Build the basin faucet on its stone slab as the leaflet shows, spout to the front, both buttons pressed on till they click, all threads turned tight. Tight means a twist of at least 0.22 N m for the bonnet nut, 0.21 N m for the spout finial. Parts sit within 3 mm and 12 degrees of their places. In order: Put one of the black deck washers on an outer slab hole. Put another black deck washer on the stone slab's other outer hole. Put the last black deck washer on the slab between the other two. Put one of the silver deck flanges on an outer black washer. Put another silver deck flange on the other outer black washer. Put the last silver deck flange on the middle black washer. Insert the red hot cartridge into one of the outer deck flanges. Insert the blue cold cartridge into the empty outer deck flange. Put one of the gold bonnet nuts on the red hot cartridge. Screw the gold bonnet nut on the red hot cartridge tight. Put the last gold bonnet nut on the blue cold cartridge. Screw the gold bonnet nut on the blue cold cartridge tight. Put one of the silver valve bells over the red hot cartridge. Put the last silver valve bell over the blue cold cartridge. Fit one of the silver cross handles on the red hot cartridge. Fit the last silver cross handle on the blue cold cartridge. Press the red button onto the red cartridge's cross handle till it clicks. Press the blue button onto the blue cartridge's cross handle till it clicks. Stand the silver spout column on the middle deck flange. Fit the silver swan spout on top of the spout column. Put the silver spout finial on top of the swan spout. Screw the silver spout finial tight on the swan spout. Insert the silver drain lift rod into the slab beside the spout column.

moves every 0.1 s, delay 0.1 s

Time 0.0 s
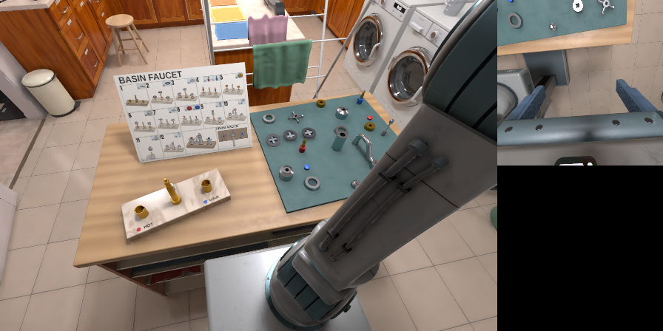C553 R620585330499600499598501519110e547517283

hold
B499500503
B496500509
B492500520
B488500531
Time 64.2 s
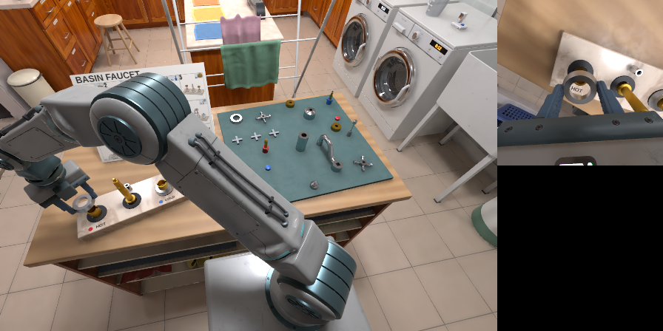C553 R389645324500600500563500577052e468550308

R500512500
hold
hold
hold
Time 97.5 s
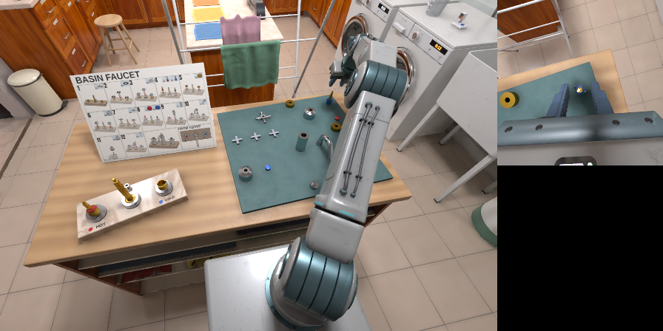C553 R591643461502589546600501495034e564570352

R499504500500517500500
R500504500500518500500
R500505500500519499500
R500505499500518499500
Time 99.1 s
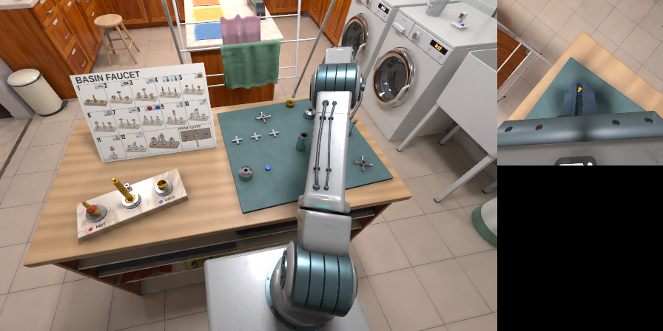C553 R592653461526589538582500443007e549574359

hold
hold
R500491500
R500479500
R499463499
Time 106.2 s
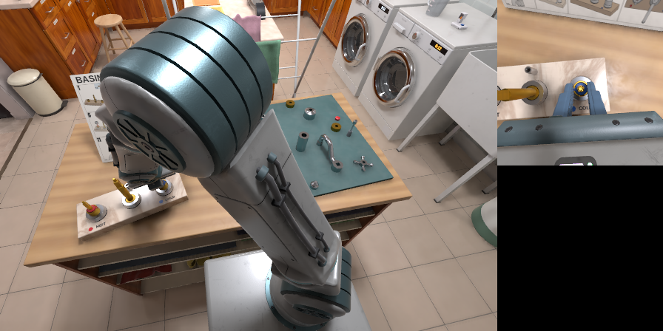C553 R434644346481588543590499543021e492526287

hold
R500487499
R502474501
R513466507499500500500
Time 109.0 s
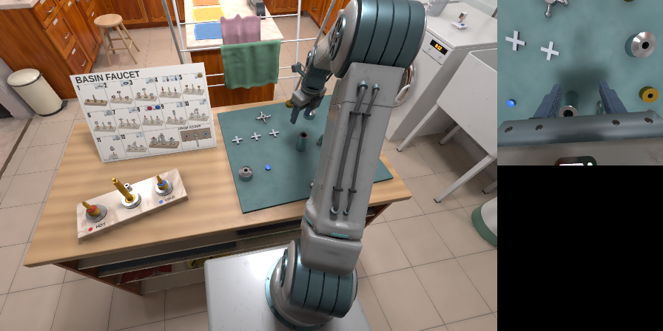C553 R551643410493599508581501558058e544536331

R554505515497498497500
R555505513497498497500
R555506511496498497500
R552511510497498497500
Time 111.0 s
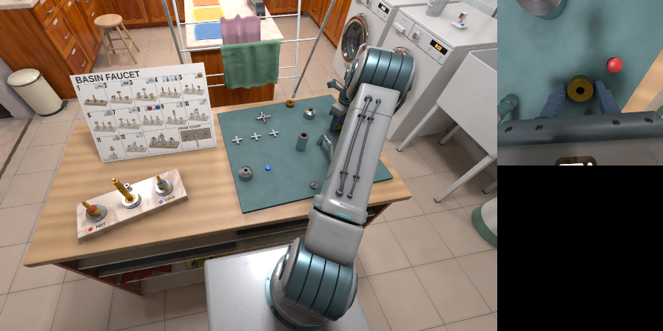C553 R590665420499600499578501562047e563562349

R500500500500500500460
R500499500500500500460
R500499500500500500490
R500500500500500500490
R500500500500500500490
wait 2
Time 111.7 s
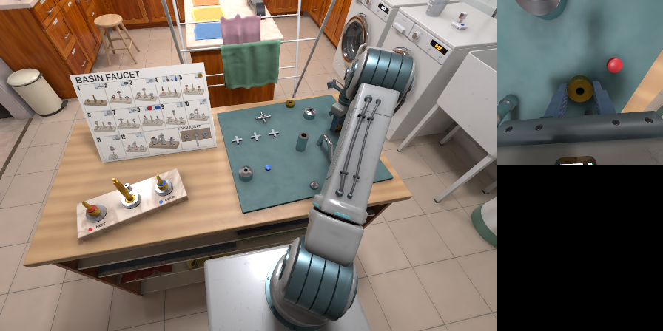C553 R590665420499600499578501562038e563562349

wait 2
R500489500
R497479500500499500500
R482474498501494500500
R465477497500489500500
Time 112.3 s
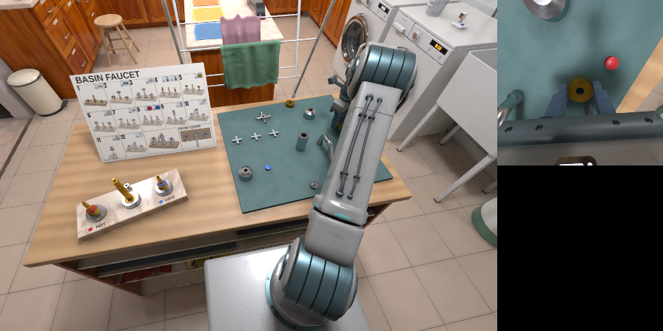C553 R588659420499600499577501564038e563560348

R453482496500485500500
R447488495500483500500
R445490495500483500500
R445490495499483500500
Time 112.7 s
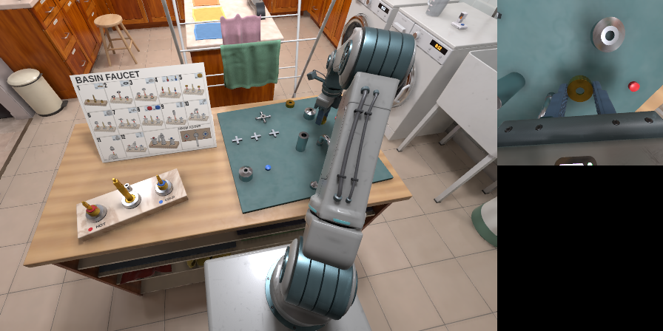C553 R568652418500600500561500579038e555551343

R445491495499483500500
R445491494500482500500
R446490492500482500500
R446490491500482500500
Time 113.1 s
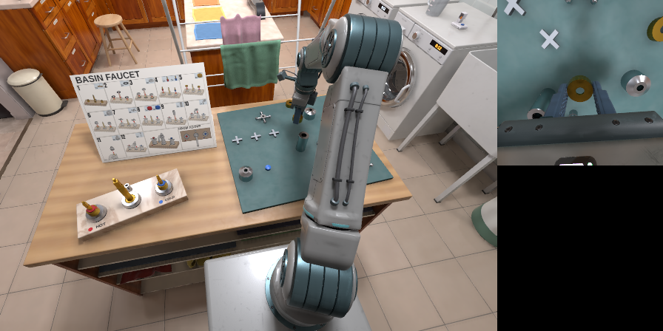C553 R545648415500600499538501592038e545545341

R446490489500482500500
R447490486500482500500
R448490483500482501500
R449490481500482500500
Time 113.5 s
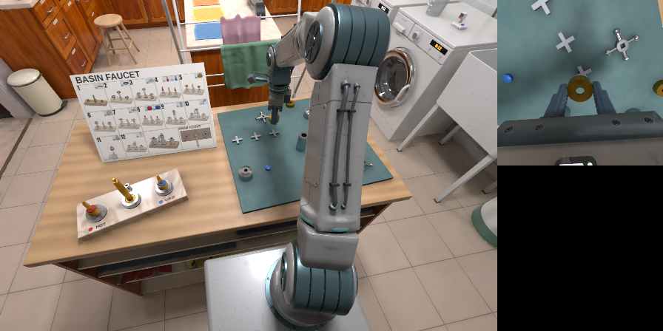C553 R522644410500600500513500599038e537540337

R450490479500481500500
R450490476499481500500
R452490474499481500500
R453490472500482500500
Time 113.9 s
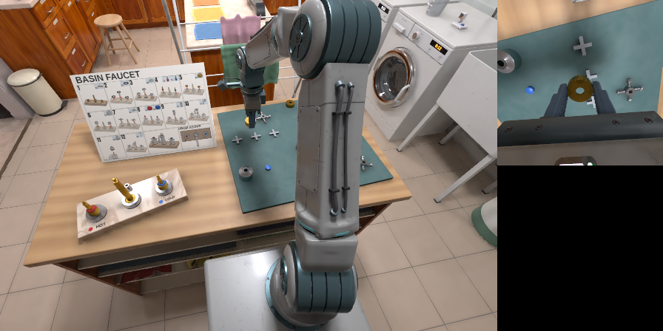C553 R501640400501600499485501599038e530536332

R454490470500482501500
R455490469500482501500
R455490470500482500500
R454490469500482500500
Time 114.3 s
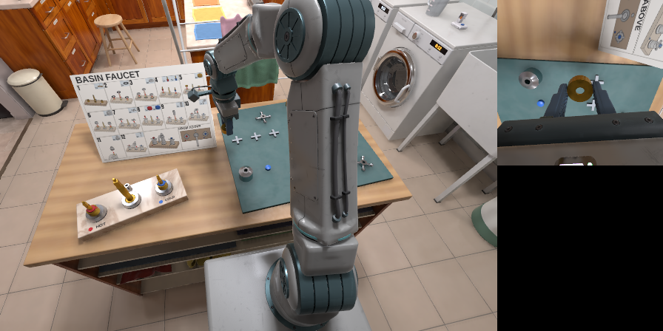C553 R482636388500600500459500591038e524532326

R454490468500481500500
R456490469500481500500
R456490470499482500500
R454490469499482500500
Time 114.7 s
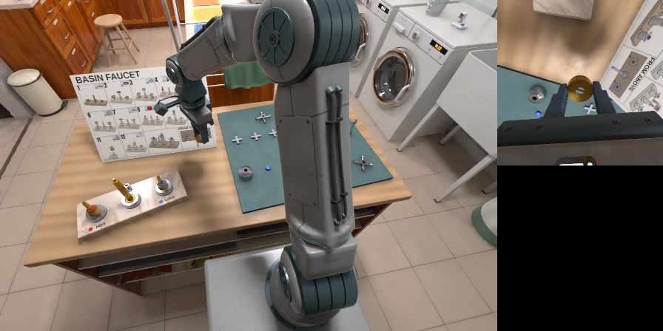C553 R463632374501600500435501576038e518530322

R454490469500482500500
R455490469500482500500
R455490469500481500500
R455491469500481501500
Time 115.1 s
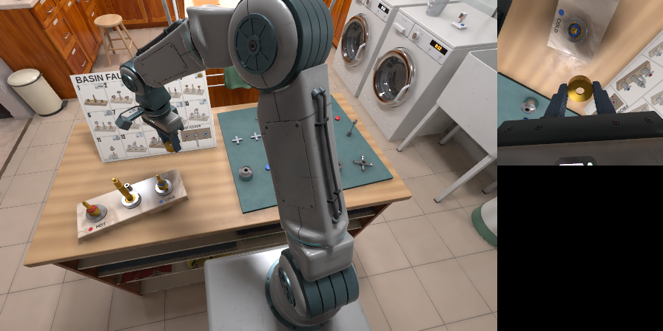C553 R443628361501600500417501556038e511531320

R455490469500482501500
R455490469500482500500
R455491469500482500500
R455491469500482500500
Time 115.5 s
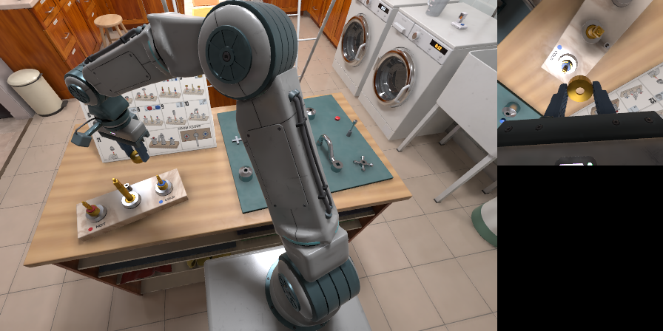C553 R424624348501600500405501531038e502533320

R455490469500481501500
R455490469500481501500
R455492469500482500500
R457496470500483500500
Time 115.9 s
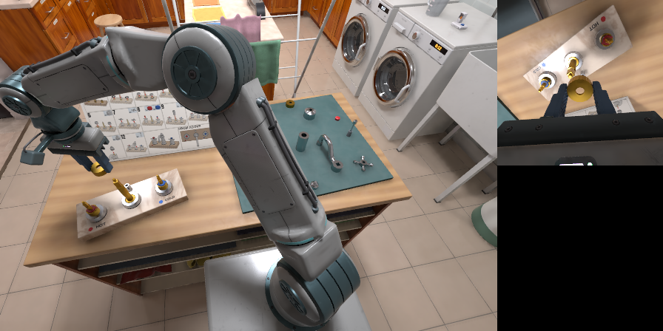C553 R405620335501600500400501504038e490539319

R463506474500485500500
R471518480500488501500
R482527488500493501500
R491530494500496500500
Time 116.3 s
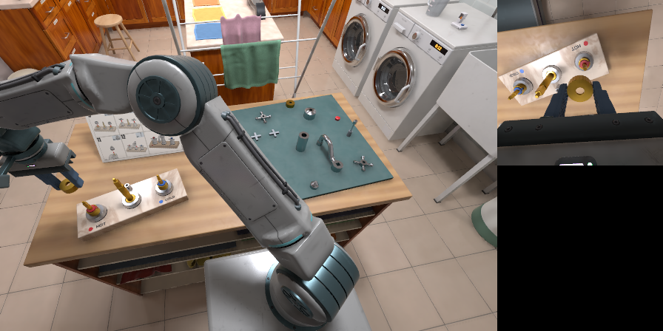C553 R390624325501600500401501484038e477548318

R497530498
R499529499
R500526500
R501522500
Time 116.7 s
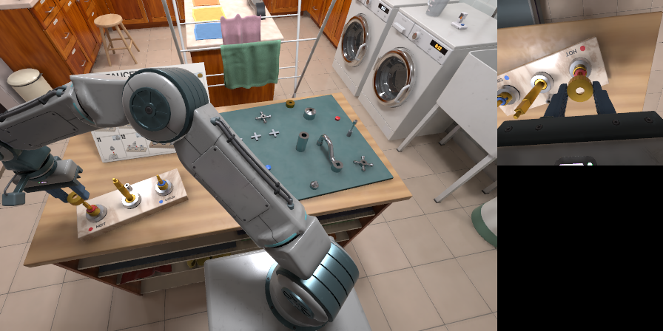C553 R388637323501600500402501482038e473553319

R501513500
hold
hold
hold
hold
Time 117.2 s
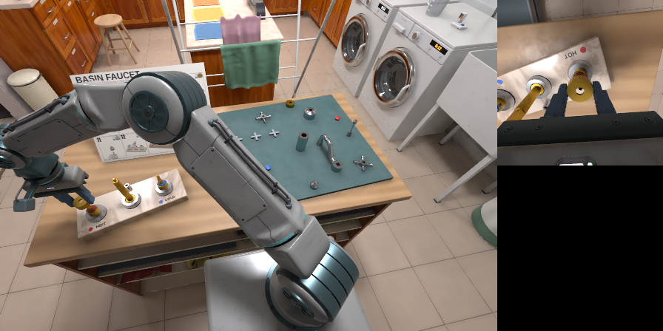C553 R389642324501600500402501482038e472555320

hold
R500502500499500500500
R500504500
R500505501499500500500
R501505500
R501505500
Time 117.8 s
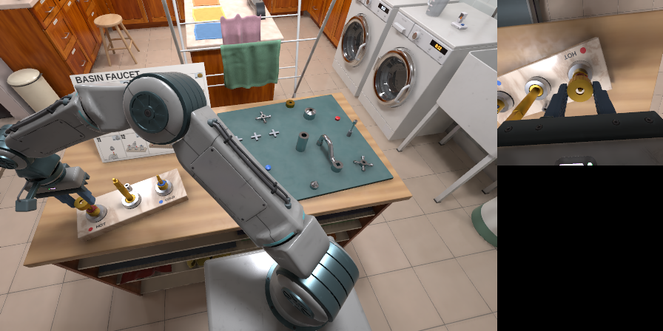C553 R389643324501600499402501482038e471556321

R500505500
R500505500
R500505500
R501505500
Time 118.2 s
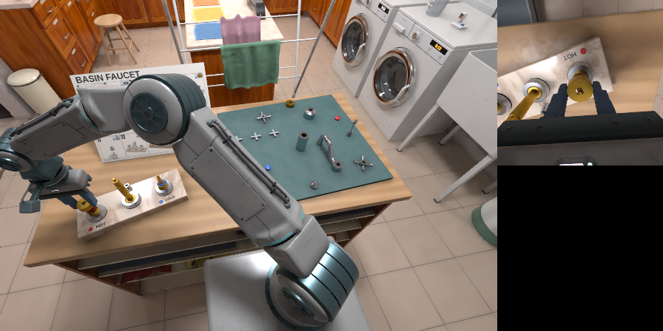C553 R389646324501600499402501482038e471557321

R500505500
R500505500
R500505500
R501506500
